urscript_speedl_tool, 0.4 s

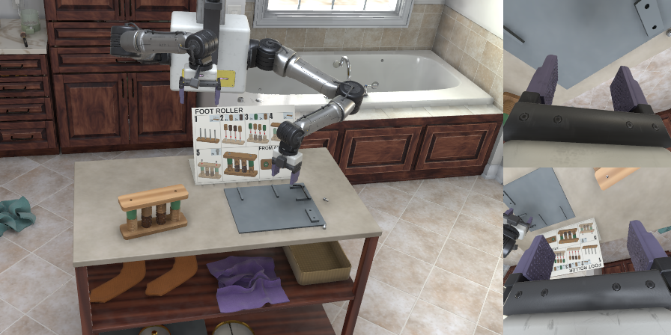R -93 772 1563, 0 100 0, -100 0 -9, 94. L 217 1122 1700, 0 100 0, 80 -1 -59, 69. Base. Camera 1281, 5 54 84, 100 -9 0

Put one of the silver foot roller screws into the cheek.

speedl(in_tool([0.000, 0.000, 0.000, 0.00, 0.00, 0.00]), a=5) # right
rq_move(0) # right
speedl(in_tool([0.117, 0.090, 0.078, 0.00, 0.01, -1.03]), a=5) # left
rq_move(184) # left
set_base([0.000, 0.000, 0.000])
